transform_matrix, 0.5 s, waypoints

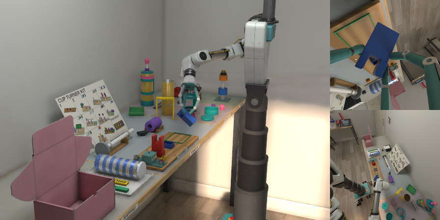R 355 -71 144, -12 67 -73, -48 61 63, 41, tips 0 -49 200, 14 8 200, -13 8 201. Base. Camera -274 2149 869, 30 -91 -30, -95 -32 0
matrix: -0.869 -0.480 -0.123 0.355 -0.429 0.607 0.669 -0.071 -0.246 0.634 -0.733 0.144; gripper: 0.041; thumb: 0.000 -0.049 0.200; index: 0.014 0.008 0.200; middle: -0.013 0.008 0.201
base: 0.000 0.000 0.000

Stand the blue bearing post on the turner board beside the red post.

matrix: -0.357 -0.934 0.003 0.372 -0.587 0.228 0.777 0.055 -0.726 0.276 -0.630 0.148; gripper: 0.026; thumb: 0.000 -0.029 0.198; index: 0.007 -0.006 0.196; middle: -0.006 -0.007 0.196
